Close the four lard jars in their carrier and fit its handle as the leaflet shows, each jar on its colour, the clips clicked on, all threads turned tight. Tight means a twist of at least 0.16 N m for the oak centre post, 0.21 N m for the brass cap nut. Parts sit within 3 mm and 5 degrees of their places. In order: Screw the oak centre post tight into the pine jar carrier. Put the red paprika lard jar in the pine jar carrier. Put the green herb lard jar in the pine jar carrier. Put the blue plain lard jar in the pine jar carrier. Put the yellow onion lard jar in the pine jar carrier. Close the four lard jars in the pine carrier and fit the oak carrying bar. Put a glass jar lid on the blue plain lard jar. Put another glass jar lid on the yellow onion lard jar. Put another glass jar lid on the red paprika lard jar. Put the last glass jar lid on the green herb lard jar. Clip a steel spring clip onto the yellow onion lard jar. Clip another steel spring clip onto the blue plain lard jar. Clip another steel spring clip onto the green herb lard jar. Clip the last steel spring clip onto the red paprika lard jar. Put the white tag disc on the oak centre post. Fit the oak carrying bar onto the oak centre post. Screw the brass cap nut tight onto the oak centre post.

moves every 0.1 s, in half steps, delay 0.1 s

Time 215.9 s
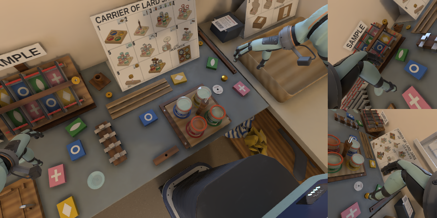C566 R579610347499600500408499539068t513499604i518579606m503580605e658604315 L409633274501600499532499405072t513503605i518418605m504418606e444550195

R548498520 L402542497501474502500
R521520508499502498500 L403542499500476504500
R507516503 L410546499500478504500
R503504501 L423550498501480502500
L454546498501488502500
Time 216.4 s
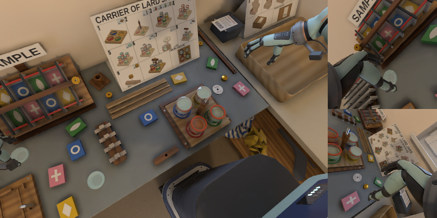C566 R587611351500600500409500541068t513499604i518579606m503580605e664603311 L383646274501600500552499415072t513503605i518418605m504418606e443567208

L485536498500494504500
L497518499
hold
hold
L502496499500500500500
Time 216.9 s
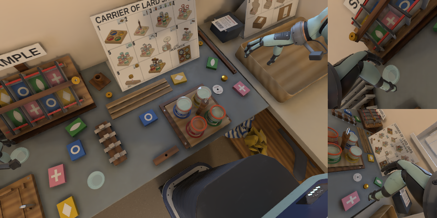C566 R588611351500600500409500541068t513499604i518579606m503580605e664603311 L379653273500600500556500417072t513503605i518418605m504418606e445579215

hold
hold
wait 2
L504496500
L507496500
hold
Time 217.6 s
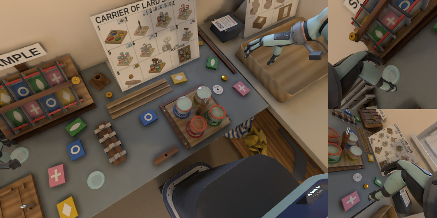C566 R588611351500600500409500541068t513499604i518579606m503580605e664603311 L379653274500600500556500417072t513503605i518418605m504418606e445579215

hold
hold
L500502500
L499510498
L499514498
